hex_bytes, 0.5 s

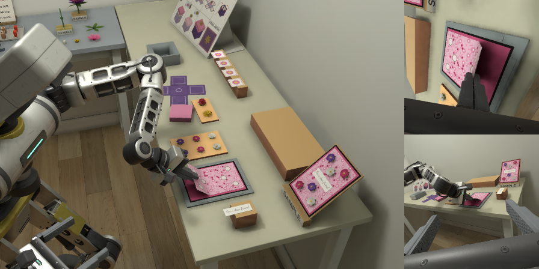R -250 749 533, 66 7 75, 75 2 -66, 110. L -24 887 848, 70 68 21, -65 73 -19, 0. Base. Camera 929, 0 65 76, 100 0 0

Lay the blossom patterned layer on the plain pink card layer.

8008008008008008000007FD84B8168047F8804DCD800800800
